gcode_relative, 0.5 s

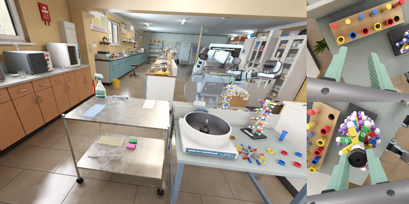R 449 14 331, 0 2 -100, -77 -63 -1, 29. L 536 248 334, 21 -13 -97, -52 -85 0, 36. Base. Camera 1801 -595 618, -91 -10 -40, -14 99 6

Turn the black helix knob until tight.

T1 G91 G1 X0.0 Y0.0 Z0.0 A0.0 B0.3 C-12.8 S38.7
